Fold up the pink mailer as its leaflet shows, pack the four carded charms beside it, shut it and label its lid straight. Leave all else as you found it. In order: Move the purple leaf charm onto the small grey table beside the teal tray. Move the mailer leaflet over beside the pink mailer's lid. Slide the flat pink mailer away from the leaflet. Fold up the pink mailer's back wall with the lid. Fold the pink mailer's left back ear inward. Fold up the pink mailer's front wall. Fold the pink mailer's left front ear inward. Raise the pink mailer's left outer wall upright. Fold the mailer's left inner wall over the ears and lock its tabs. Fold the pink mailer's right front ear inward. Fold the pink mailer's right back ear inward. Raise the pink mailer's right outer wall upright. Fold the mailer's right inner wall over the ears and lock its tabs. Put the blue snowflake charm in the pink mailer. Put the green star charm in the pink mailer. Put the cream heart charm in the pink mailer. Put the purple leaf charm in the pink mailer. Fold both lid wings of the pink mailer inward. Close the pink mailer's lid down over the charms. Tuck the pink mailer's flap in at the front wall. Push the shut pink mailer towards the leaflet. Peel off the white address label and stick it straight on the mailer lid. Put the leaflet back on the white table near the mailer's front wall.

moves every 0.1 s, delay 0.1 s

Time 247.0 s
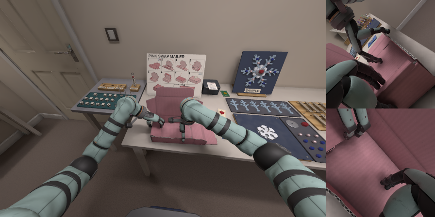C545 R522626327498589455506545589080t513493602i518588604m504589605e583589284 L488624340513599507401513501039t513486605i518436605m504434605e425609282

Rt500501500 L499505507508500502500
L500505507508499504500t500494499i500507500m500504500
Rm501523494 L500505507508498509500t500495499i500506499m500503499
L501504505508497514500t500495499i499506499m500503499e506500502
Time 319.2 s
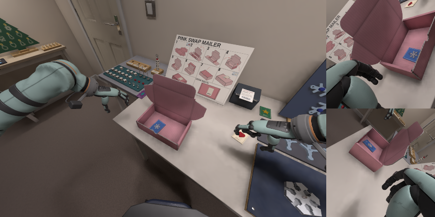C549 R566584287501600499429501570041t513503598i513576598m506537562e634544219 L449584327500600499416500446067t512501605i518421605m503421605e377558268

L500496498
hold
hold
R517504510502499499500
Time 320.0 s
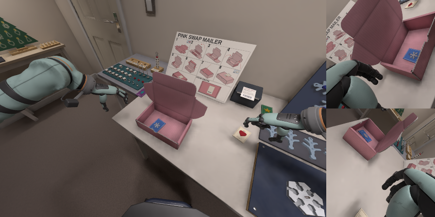C549 R580587296503600505428499569041t513503598i513576598m506537562e634548217 L449583326500600500416500446067t512501605i518421605m503421605e375554268

R539509525504499496500
R540510525504499496500
R540510525504499496500
R540510525504499496500
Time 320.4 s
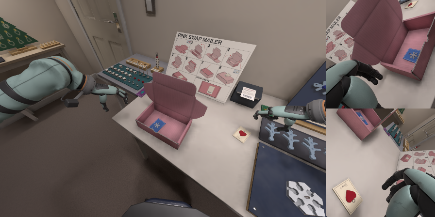C549 R597592308508599510426499567041t513503598i513576598m506537562e634554219 L449583326500600500416500446067t512501605i518421605m503421605e375554268

R540510525504499495500
R539509525504498495500
R538509525504498496500
R535510526503499497500
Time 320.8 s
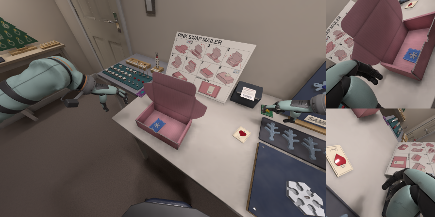C549 R615596319512598515424499565041t513503598i513576598m506537562e632562226 L449583326500600500416500446067t512501605i518421605m503421605e375554268

R531511527502500497500
R525512527
R521512527502500498500
R518512527
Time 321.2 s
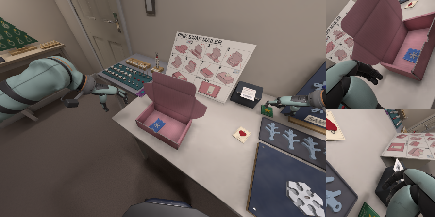C549 R628602331514597518423500564041t513503598i513576598m506537562e628568238 L449583326500600500416500446067t512501605i518421605m503421605e375554267

R516511525
R509506515
hold
hold
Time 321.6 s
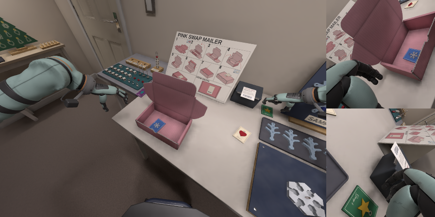C549 R633606340515597519423500564041t513503598i513576598m506537562e623570250 L449583326500600500416500446067t512501605i518421605m503421605e375554267

R499498499
R500500500
R501508501
R501516502500501500500
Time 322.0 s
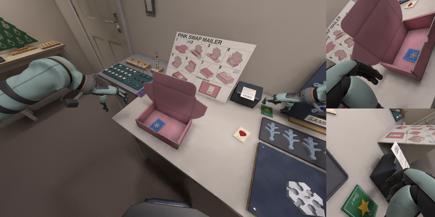C549 R634607340516597519423500564041t513503598i513576598m506537562e623571251 L449583326500600500416500446067t512501605i518421605m503421605e375554267

R502518503
R501516502500501500500
R500512500
R500508499
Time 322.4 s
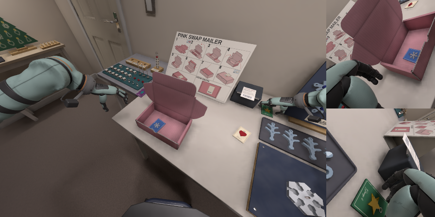C549 R634615341515597518424500565041t513503598i513576598m506537562e620574253 L449583326500600500416500446067t512501605i518421605m503421605e375554267

R500503499
hold
Ri500499500
hold
Rt500503497i500497497
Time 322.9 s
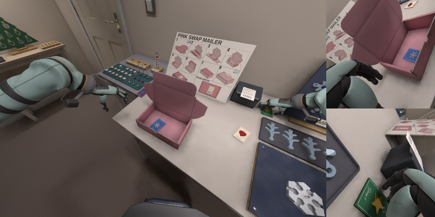C549 R635616342516597518424500566041t512503597i512576598m506537562e620575254 L449583326500600500416500446067t512501605i518421605m503421605e376554268

R500503499t500505494i500494494
R500504499
R500503499t501505496i501495496
R499501498t501507498i501495498
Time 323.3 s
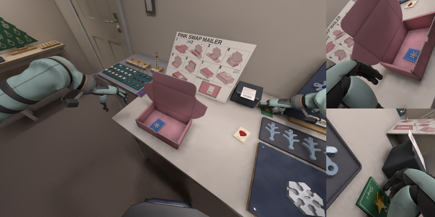C549 R635617342516597518424500565034t512507592i512571592m506537562e620575253 L449583326500600500416500446067t512501605i518421605m503421605e375554267

R499501498i501495499
R500502499t501503500i500499500
R500502499t500501500i500497500
Rt500502500i500495500m500500497
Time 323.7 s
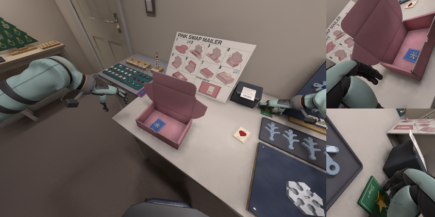C549 R635618342516597519424500565029t512511591i513569591m506537562e620575254 L449583326500600500416500446067t512501605i518421605m503421605e376554268

R499503499
R500502499
R500498499m500500497
R500493499
R499488498
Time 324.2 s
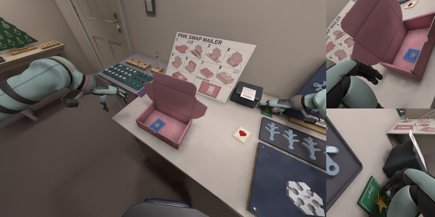C549 R635618342516597518424500566029t512511591i513569591m506537559e620575254 L449583326500600500416500446067t512501605i518421605m503421605e376554268

R499484497t501505499i501495499m500500498
R498479496t501505499i501495499m500500497 L499498498
R496475495t501505499
R497471495t501502500i500497501m500500507
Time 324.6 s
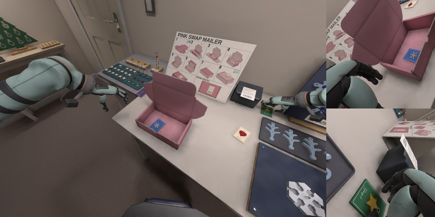C549 R634611341516597519424500565022t513515590i514563591m506537556e621573252 L449583326500600500416500446067t512501605i518421605m503421605e375554267

R498469497i500496501
R499480498t500501501i500496501
Rt500503500i500495500
Rt500504500i500495500
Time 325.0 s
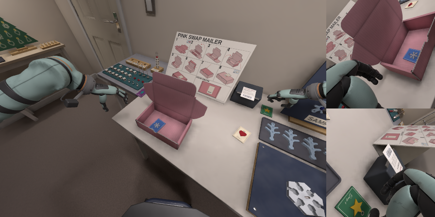C549 R633601340516597518424500566017t514518590i514558591m506537562e623568250 L449583326500600500416500446067t512501605i518421605m503421605e375554267

Rt501504500i501495500
Rt501504500i501495500
Rt501503500i501495500
Rt500503500i500495500
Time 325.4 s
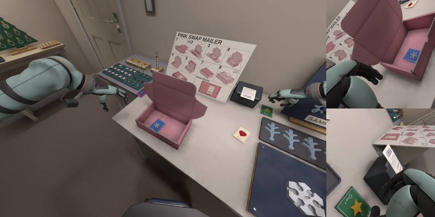C549 R633601340516597518424500565010t514522590i515553591m506537563e623568250 L449583326500600500416500446067t512501605i518421605m503421605e375554267

Rt500503500i500495500
Rt500504500i500495500
Rt500504500i501495500
Rt500504500i501495500
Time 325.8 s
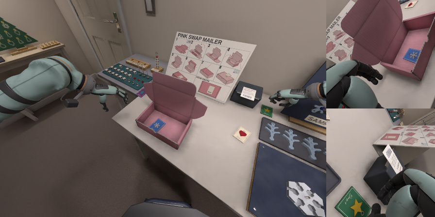C549 R633601340516597518424500565004t515525591i515547592m506537563e623568250 L449583326500600500416500446067t512501605i518421605m503421605e375554267

Rt500504500
Ri499500500
R499500499t500496500i498511500
R500503500t500489501i498517500
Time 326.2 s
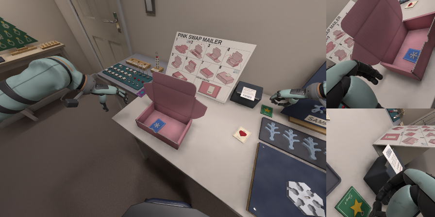C549 R633601340516597518424500565000t515530591i516543592m506537563e623568250 L449583326500600500416500446067t512501605i518421605m503421605e375554267

R500506501t499484500i498520500
R500507501500499500500t498483501i498520501
R500507500t498483506i498518506
R500506500t499487506
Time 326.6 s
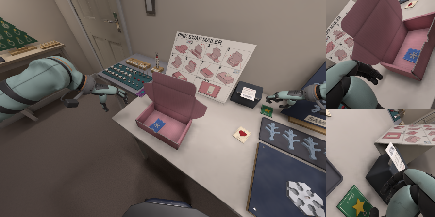C549 R634604341515597519424500565025t514513592i513566593m506537563e622570252 L449583326500600500416500446067t512501605i518421605m503421605e375554267

R500506501
R500506501
R500506501500499500500
R500506501
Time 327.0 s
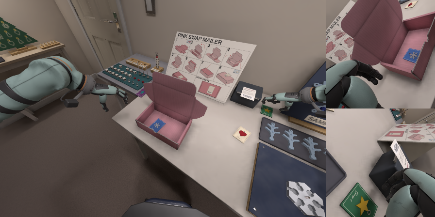C549 R634608341515597519424500565040t513503597i512575598m506537563e621571253 L449583326500600500416500446067t512501605i518421605m503421605e375554267

R500506500
R500507500
R499506500
R499506499
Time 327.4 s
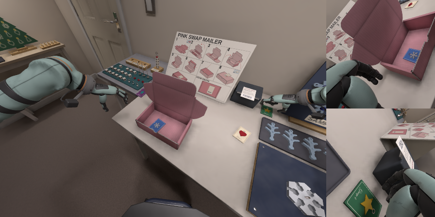C549 R634612342515597519423500564040t513503597i512575598m506537563e620573254 L449583326500600500416500446067t512501605i518421605m503421605e375554267

R500506498
R500506498
R500506499
R499506499
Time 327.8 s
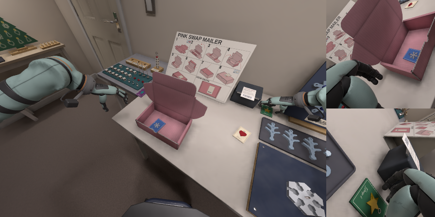C549 R634615342515597518423500564040t513503597i512575598m506537563e619574254 L449583326500600500416500446067t512501605i518421605m503421605e375554267

R499504499
hold
hold
Ri501500501
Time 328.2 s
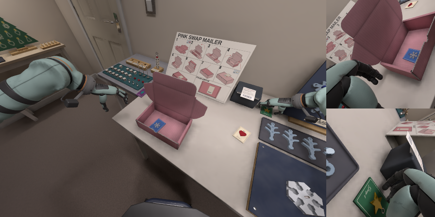C549 R635616343516597519423500564040t512503597i512575598m506537563e619574255 L449583326500600500416500446067t512501605i518421605m503421605e376554268

Rt501501500i501499500
Rt501506494i501495494
hold
R499503499i500495495
R499501499t500505498i500495498
